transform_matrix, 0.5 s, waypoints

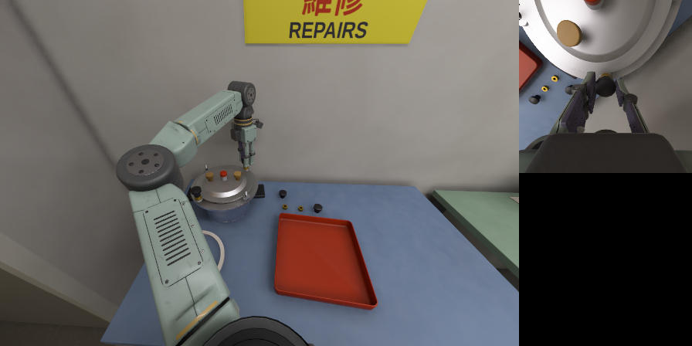R 827 25 180, 0 0 -100, 78 62 0, 32. Base. Camera 242 -4 561, 79 -4 -61, -5 -100 0
matrix: -0.623 0.782 -0.001 0.827 0.782 0.623 0.001 0.025 0.001 0.000 -1.000 0.180; gripper: 0.032
base: 0.000 0.000 0.000

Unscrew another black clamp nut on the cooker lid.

matrix: -0.970 -0.245 -0.002 0.828 -0.245 0.970 0.000 0.025 0.002 0.000 -1.000 0.180; gripper: 0.023
